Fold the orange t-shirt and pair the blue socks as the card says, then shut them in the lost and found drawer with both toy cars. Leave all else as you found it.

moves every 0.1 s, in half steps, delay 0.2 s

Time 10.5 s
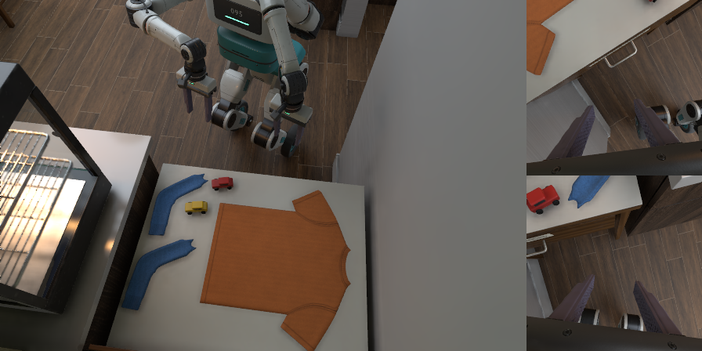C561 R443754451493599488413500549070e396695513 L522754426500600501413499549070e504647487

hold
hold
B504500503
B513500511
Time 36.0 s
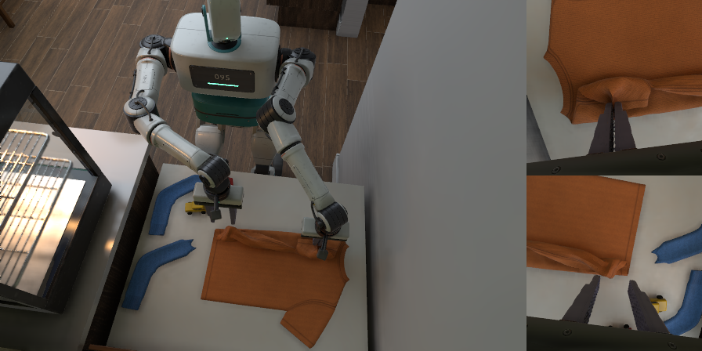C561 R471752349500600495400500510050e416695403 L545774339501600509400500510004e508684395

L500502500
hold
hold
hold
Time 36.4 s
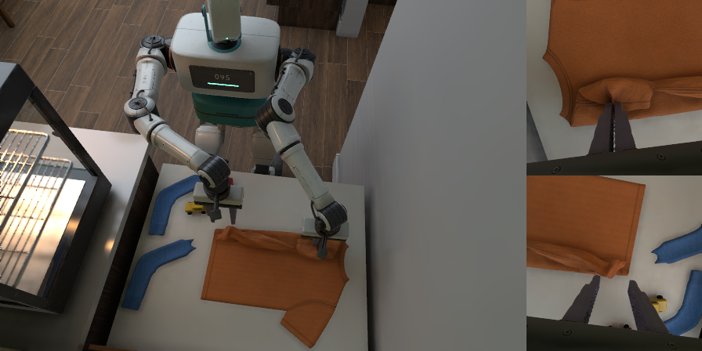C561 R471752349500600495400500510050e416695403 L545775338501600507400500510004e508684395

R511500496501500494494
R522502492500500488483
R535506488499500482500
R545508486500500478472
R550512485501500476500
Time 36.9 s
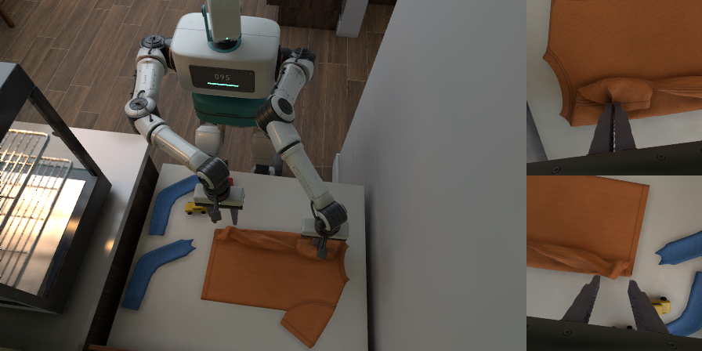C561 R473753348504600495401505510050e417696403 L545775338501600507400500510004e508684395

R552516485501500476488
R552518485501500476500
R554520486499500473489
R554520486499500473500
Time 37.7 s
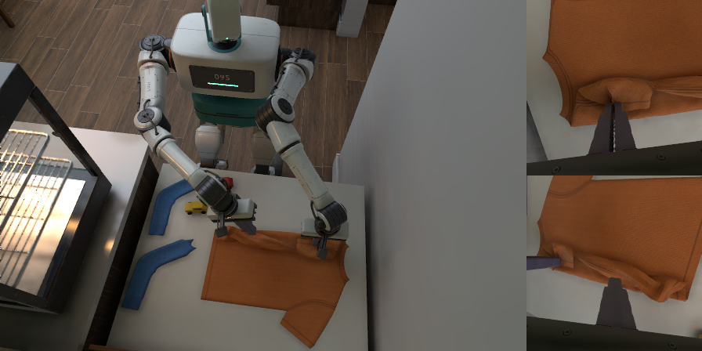C561 R495760342540592496409540510000e421706402 L545775338501600507400500510004e508684395

R558538487496500477500
R547532489497500481500
R532522492498502487500
R515512497499502494500
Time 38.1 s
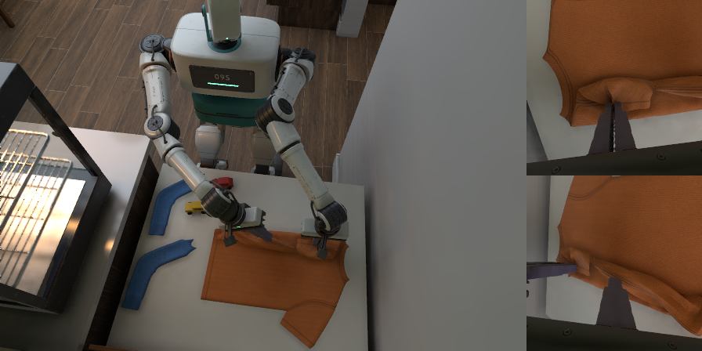C561 R509768339557582495419557509000e429715404 L545775338501600507400500510004e508684395

R504504499498500498500
hold
hold
R494508501
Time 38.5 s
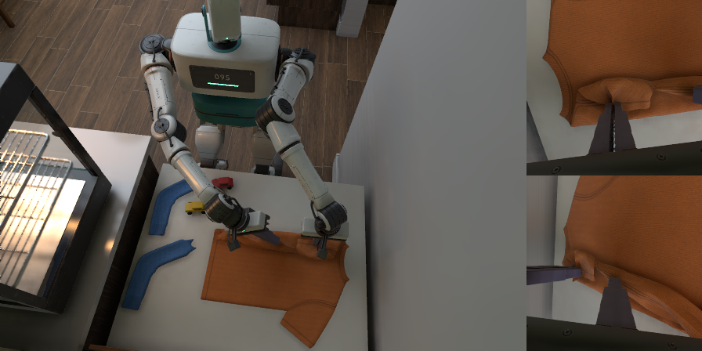C561 R513770338561579494421561509000e429716404 L545775338501600507400500510004e508684395

R487516504
R477516506
R468512508498500498500
R464506509
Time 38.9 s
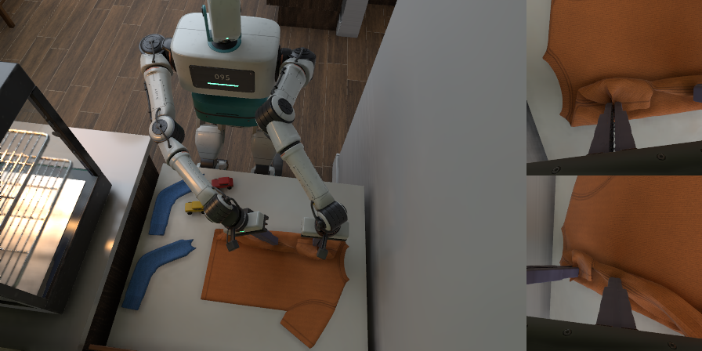C561 R511772338561579494421561509000e424719404 L545775338501600507400500510004e508684395

R462504509
R460500509
R458500508
R456500508
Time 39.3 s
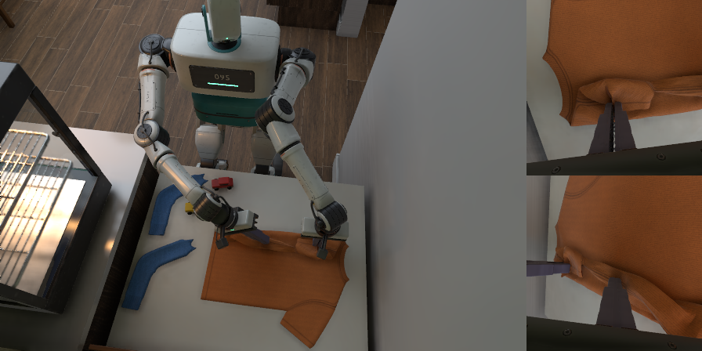C561 R503774340561579493422562508000e412722403 L545775338501600507400500510004e508684395

R456500508
R456500508
R458500508
R458500508
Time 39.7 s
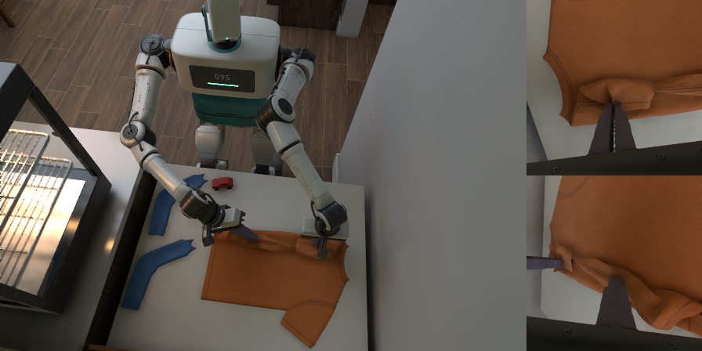C561 R494774342561579493422562508000e404723404 L545775338501600507400500510004e508684395

R457502510
R455502512
R453500511
R451500511
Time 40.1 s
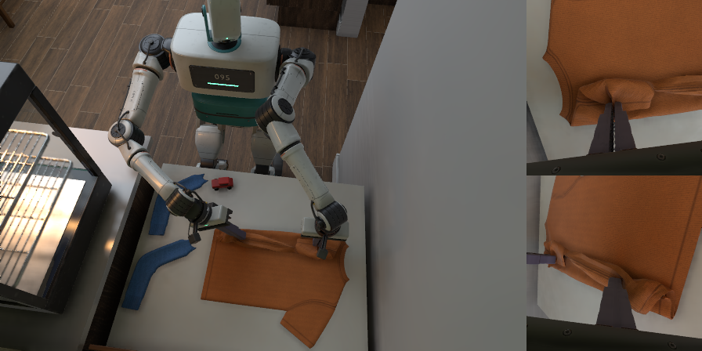C561 R485774344562579493422562508000e394724405 L545775338501600507400500510004e508684395

R451502511
R453502511
R453500511
R455500510
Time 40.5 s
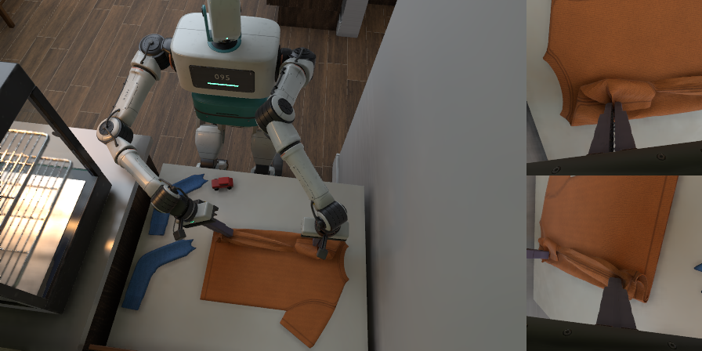C561 R474774346561579493422562508000e384725408 L545775338501600507400500510004e508684395

R458500508
R462502505
R467500504
R473498501501500504500
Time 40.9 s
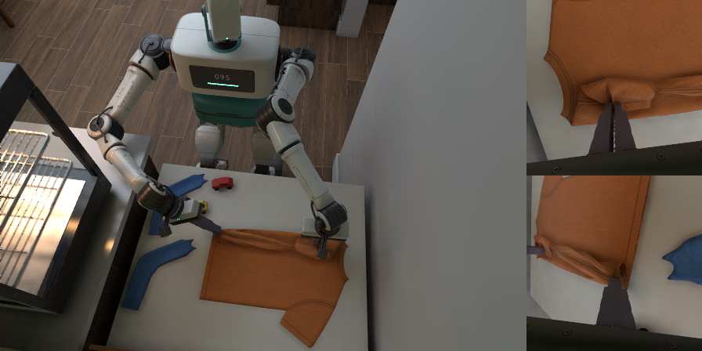C561 R464774348562578493422562508000e376726412 L545775338501600507400500510004e508684395

R478492500501500506500
R478478498502500511500
R480466496502500513500
R489466496502500511500
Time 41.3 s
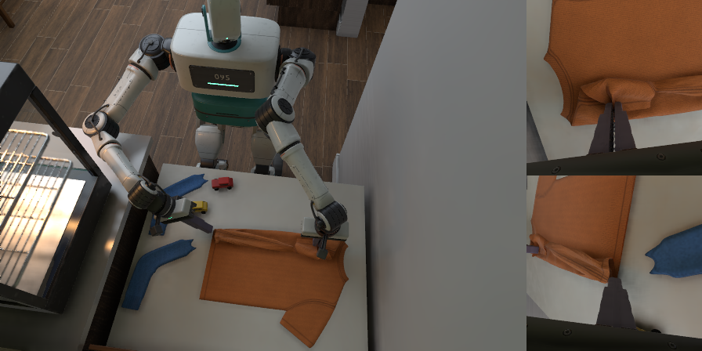C561 R458773349560580493420560508000e373725414 L545775338501600507400500510004e508684395

R493476497500500508500
R496488499
hold
hold
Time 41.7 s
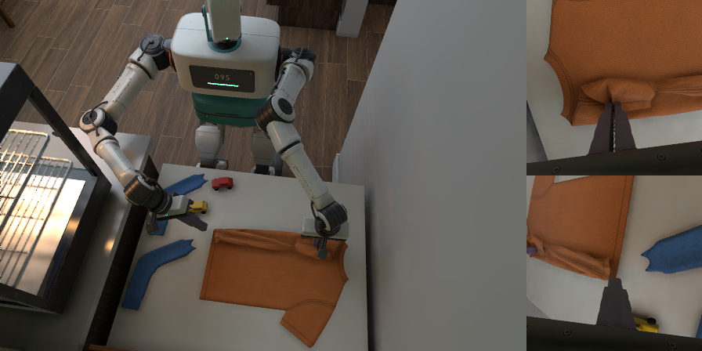C561 R455767348553584494416554509000e374719412 L545775338501600507400500510004e508684395

hold
R500500498500500500540 L500500500500500500536
hold
hold
hold
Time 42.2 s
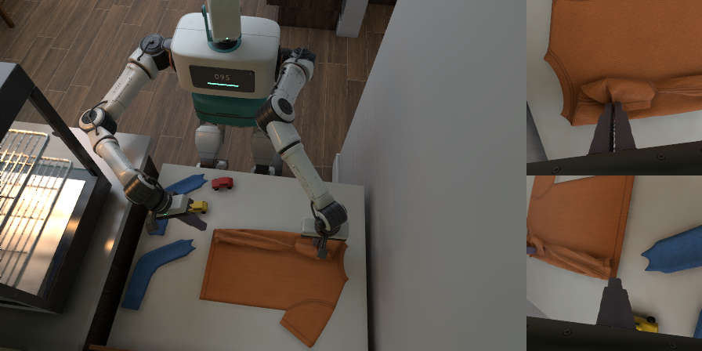C561 R454766348553585494416553509000e374718412 L545775338501600507400500510004e508684395

hold
hold
hold
hold
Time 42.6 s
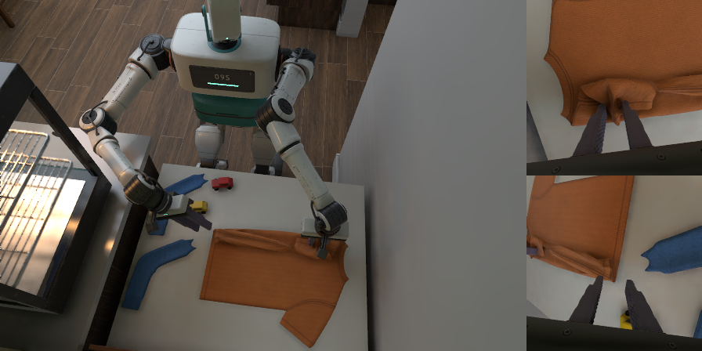C561 R455766348553585494416553509040e374718412 L545775338501600507400500510039e508684395

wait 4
R502498498499500504500 L500490500498500500500
R505492493497500507500 L498474498496500501500
R511484486492502511500 L499458494494502501500
R512482478489504516500 L500448490492502500500
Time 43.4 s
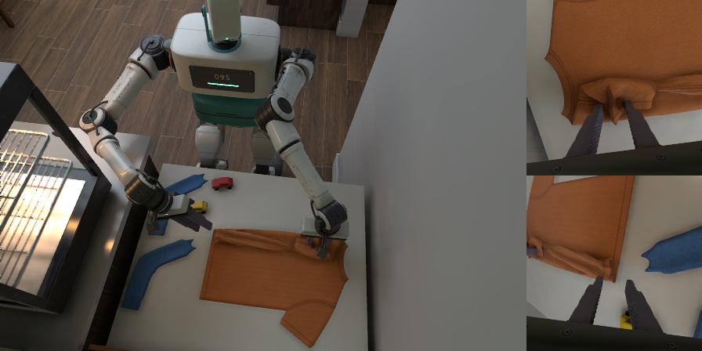C561 R455766347551586494415552509040e375718411 L545773338501600506400500510040e507684395

R515482474488504520500 L499448484489500502500
R515484472486504520500 L499460475485500503500
R516488470486504520500 L497474463483500503500
R517488467486504520500 L494478448481500503500
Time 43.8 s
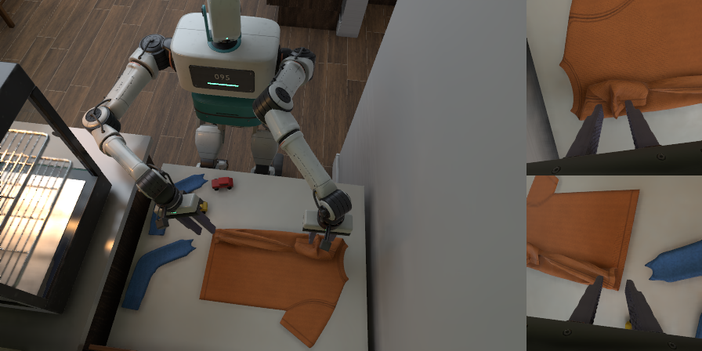C561 R458762342540590485409541507040e380713408 L544763335500600499401500510040e506678398

R517490465486504518500 L494484438479500502500e515496497
R517490465484506517500 L494488434479500502500e517500495
R515494464484506519500 L492492433479500502500e514506492
R513494462486504520500 L492498435479500502500e512510492
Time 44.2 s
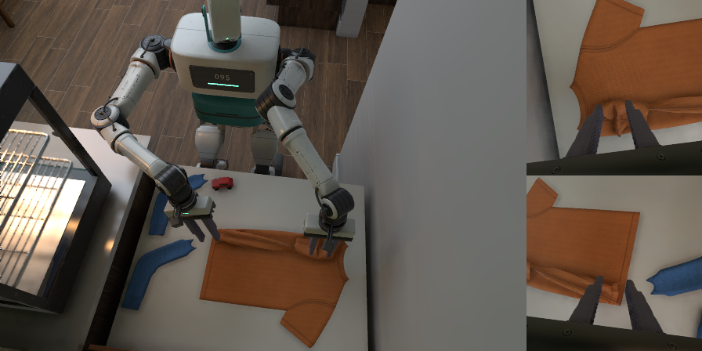C561 R462759334525593473404527506040e391706404 L543758322498598483401500511040e509676398

R511498461486504518500 L494504438479500502500e512512492
R511504461486504520500 L494506438479500502500
R509506461488504520500 L494508438479500502500
R508508459488504520500 L494512438479500502500
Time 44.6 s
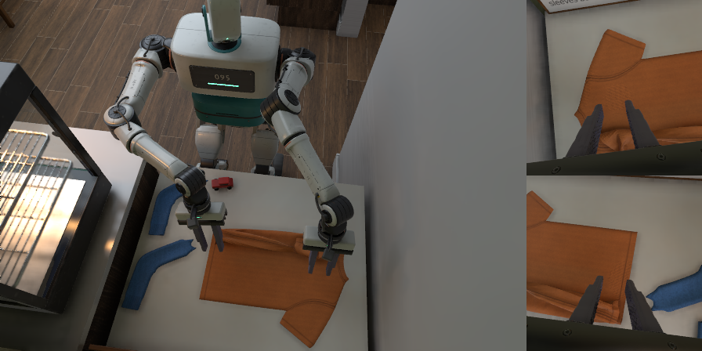C561 R464759327512593464401515507040e400703402 L542758310497595470401500511040e511678396

R505510464488504518500 L494512444482500501500
R503508472491504513500 L496512456485500501500
R501504484495502507500 L497508475e499522494
R501504494 L498504489496500501500
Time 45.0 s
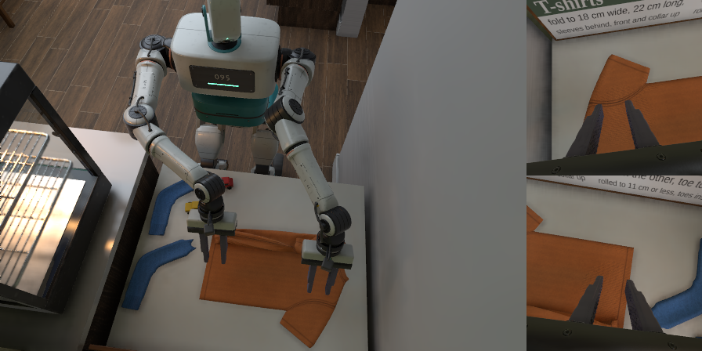C561 R466761318497590456401501510040e416702402 L540761296495590456401500511040e515684393

L498500498498500500500
R500500500
hold
B504500500
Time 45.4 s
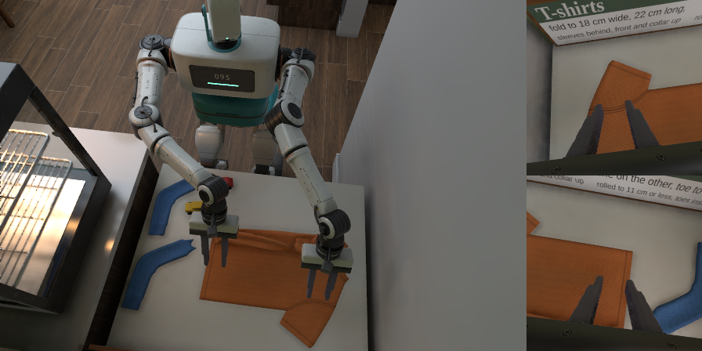C561 R466761318495589455401500510040e417702402 L540761295495589455401500511040e514686393

B517500500
B532500500
B542500500
B541500500
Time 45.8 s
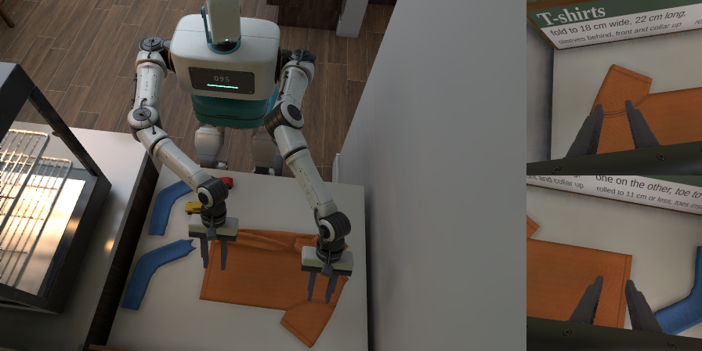C561 R465761311496589455401500510040e416702395 L540761288495589454401500511040e513686386

B531500500
B515500500
hold
hold
